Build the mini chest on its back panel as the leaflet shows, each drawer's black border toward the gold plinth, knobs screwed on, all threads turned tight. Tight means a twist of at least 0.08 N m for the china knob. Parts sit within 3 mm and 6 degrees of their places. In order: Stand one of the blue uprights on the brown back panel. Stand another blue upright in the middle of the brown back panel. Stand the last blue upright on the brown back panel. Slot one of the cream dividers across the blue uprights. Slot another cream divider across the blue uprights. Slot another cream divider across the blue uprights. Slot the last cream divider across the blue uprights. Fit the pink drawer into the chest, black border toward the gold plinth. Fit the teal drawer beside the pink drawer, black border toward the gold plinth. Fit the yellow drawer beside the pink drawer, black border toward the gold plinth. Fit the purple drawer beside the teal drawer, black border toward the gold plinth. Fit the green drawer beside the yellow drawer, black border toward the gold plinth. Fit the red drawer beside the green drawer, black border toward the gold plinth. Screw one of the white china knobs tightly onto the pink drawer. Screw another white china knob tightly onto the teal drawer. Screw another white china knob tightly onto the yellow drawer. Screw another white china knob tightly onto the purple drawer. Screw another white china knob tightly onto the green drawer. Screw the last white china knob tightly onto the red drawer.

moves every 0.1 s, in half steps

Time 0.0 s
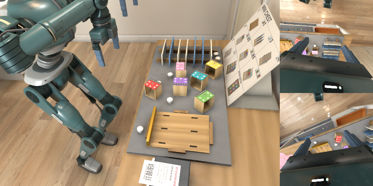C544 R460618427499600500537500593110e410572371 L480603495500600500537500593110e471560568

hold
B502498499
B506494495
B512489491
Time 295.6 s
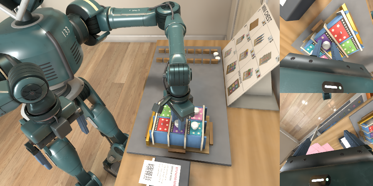C544 R442618327499600500560500580110e376575293 L518656370499600500449499586031e518591443

L500500500500382500500e500494498
L500500500500382500500
L500498500500382500500
L500500500500382502500
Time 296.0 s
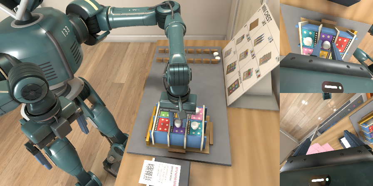C544 R442618327499600500560500580110e376575293 L518656370500600500401500514031e518590443

L500500500500382502500e500494498
L500500500500382500500
L500500500500382500500
L500500500500382502500
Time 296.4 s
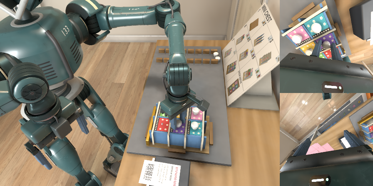C544 R442618327499600500560500580110e376575293 L518656370500600500420500440031e518589443

L500500500500382502500e498488500
L500500500500382500500
L500498500500382500500
L500498500500382502500
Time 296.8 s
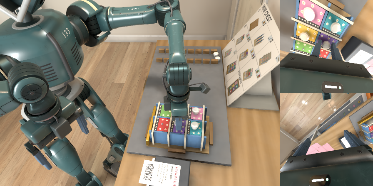C544 R442618327499600500560500580110e376576293 L517656370500600499507499400031e518588443

L500502500500382502500
L500502500502382502500
L500500500502408502485
L500500500500456500500
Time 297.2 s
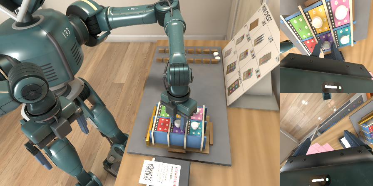C544 R442618327499600500560500580110e376576293 L518656370499600500572500431027e518587443

hold
hold
L500500500500500500500
hold
L500500500500500500490
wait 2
L500500500500550500500
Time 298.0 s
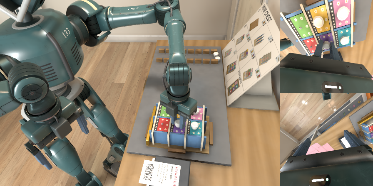C544 R442618327499600500560500580110e376576293 L517656370500600500573500432024e518587443

L500500500500598500500
L500500500500616498500
L500500500500618498500e500500502
L500500500500618498500
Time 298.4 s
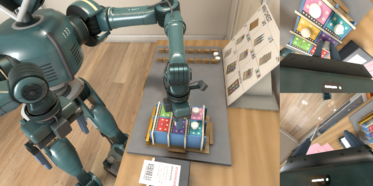C544 R442618327499600500560500580110e376576293 L517656370499600500502500400024e518588443

L502500500500618498500
L502500500500618500500
L500500500498618500500
L500500500498618498500
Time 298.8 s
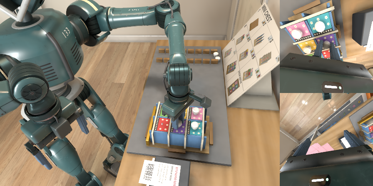C544 R442618327499600500560500580110e376576293 L518656370499600500424499436024e518590443

L500500500500618498500e500500500
L500502498500618500500
L500502498500618500500
L500500500498618500500
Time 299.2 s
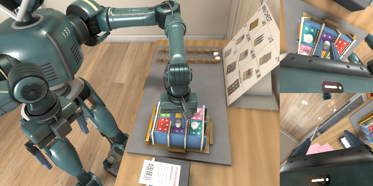C544 R442618327499600500560500580110e376576293 L518656370500600501402499519024e518590443

L500500500498618500500e501498506
L498500500498620500500
L498502498500618498500
L500502500500618498500
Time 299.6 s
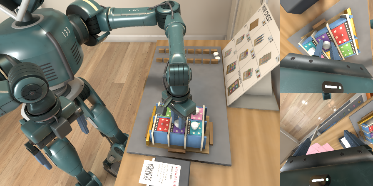C544 R442618327499600500560500580110e376576293 L518656370500600500453500588024e518590443

L500502500500618500500
L500502500500618500500
L500502500500618500500
L500502500500618500500e500500498
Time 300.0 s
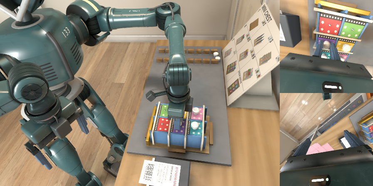C544 R442618327499600500560500580110e376576293 L518656370500600500539500592024e518592444

L500502500500618500500
L500502500500618500500
L500502500500610500510
L500500500500568500508
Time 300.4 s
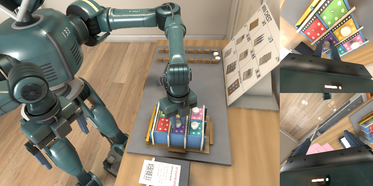C544 R442618327499600500560500580110e376576293 L517657370500600500595500530029e518592444

L500500500498524500500
L500500500500504500500
L500500500500492500500
L500500500500450500500
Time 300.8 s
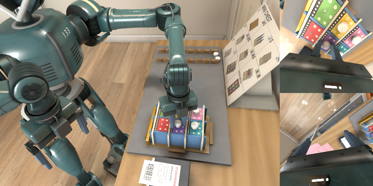C544 R442618327499600500560500580110e376576293 L517657370500600500598500522032e518592444

L500500500500406500500e500494498
L500500500500386502500
L500498500500382502500
L500500500500382502500
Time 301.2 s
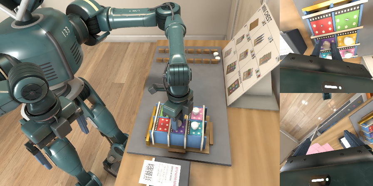C544 R442618327499600500560500580110e376575293 L517657370500600500554500584032e518592444

L500500500500382500500e499494496
L500500500500382500500
L500500500500382502500
L500500500500382502500
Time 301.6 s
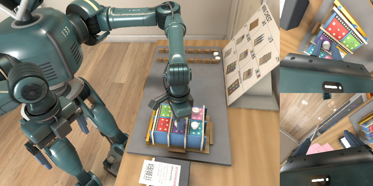C544 R442618327499600500560500580110e376575293 L517656370499600500468500595032e518591444

L500500500500382500500
L500500500500382500500e499494496
L500500500500382502500
L500500500500382502500
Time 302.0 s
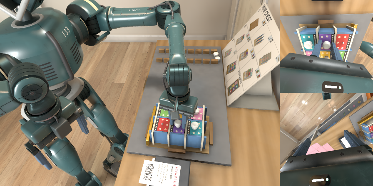C544 R442618327499600500560500580110e376575293 L517657370499600500406499535032e518590443

L500500500500382500500
L500500500500382500500e499492496
L500498500500382500500
L500500500500382502500
